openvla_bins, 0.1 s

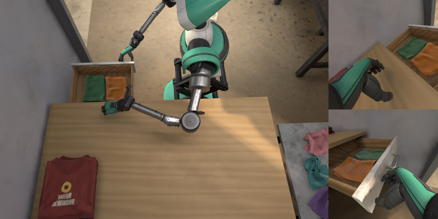R -275 -336 1745, 5 89 44, -100 8 -4, 51, tips 15 14 125, 21 80 126, 4 80 125, -13 80 122, -28 82 110. L -293 -1 1386, -4 31 95, 99 16 -1, 72, tips 15 -3 124, 21 -91 125, 4 -91 125, -12 -91 122, -28 -92 108. Base. Camera 2176, 0 -40 -92

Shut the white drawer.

128 131 127 128 128 128 135 128 128 128 128 128 128 128 128 128 128 128 128 128 128 128 128 128 128 128 128 128 193 128 128 128 128 128 128 128 128 128 128 128 128 128 128 128 128 128 128
